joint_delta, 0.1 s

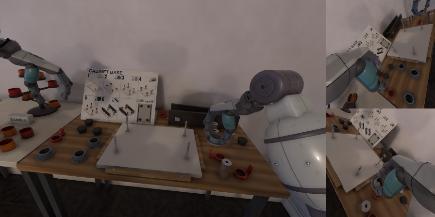R joints 86 31 -25 106 60 -97 -3, 774 -147 124, 0 -1 -100, 70 72 0, 37, tips 21 31 153, 34 86 154, 9 91 155. L joints 102 91 -47 118 96 -70 6, 609 456 221, 0 0 -100, -92 38 0, 52, tips 21 -22 153, 30 -94 155, 6 -94 154. Torso joints 290. Camera 282 -114 436, 85 32 -43, 38 -93 5

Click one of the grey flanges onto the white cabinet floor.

R508470479538498483539485t504529491i498485496m499480493 L500500500500500501500499t500500500i500500500m500501500
